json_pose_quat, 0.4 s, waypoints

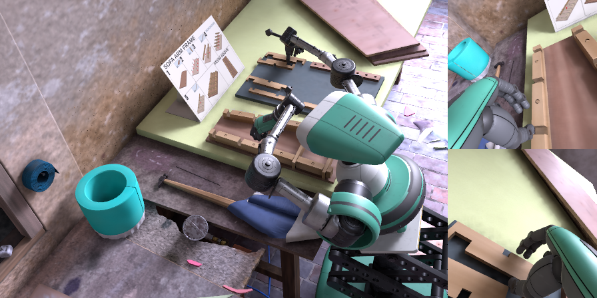R 554 -777 79, 11 -3 -99, -15 -99 1, 40, tips 15 19 125, 24 74 126, 6 75 126, -10 41 66, -22 39 59. L 495 -162 148, 6 -5 -100, -97 -23 -5, 25, tips 15 -27 124, 23 -66 125, 6 -67 125, -10 -40 66, -21 -39 60. Base. Camera 42 1073 1445, 32 -62 -71, -93 -34 -12
{"right": {"position": [0.554, -0.777, 0.079], "rotation": [0.009, 0.996, -0.075, 0.057], "gripper": 0.040, "thumb": [0.015, 0.019, 0.125], "index": [0.024, 0.074, 0.126], "middle": [0.006, 0.075, 0.126], "ring": [-0.010, 0.041, 0.066], "little": [-0.022, 0.039, 0.059]}, "left": {"position": [0.495, -0.162, 0.148], "rotation": [0.000, 0.782, -0.622, 0.037], "gripper": 0.025, "thumb": [0.015, -0.027, 0.124], "index": [0.023, -0.066, 0.125], "middle": [0.006, -0.067, 0.125], "ring": [-0.010, -0.040, 0.066], "little": [-0.021, -0.039, 0.060]}, "base": [0.000, 0.000, 0.000]}

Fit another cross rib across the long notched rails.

{"right": {"position": [0.554, -0.776, 0.074], "rotation": [0.008, 0.996, -0.074, 0.058], "thumb": [0.015, 0.019, 0.124], "ring": [-0.010, 0.040, 0.066]}, "left": {"little": [-0.021, -0.039, 0.059]}}
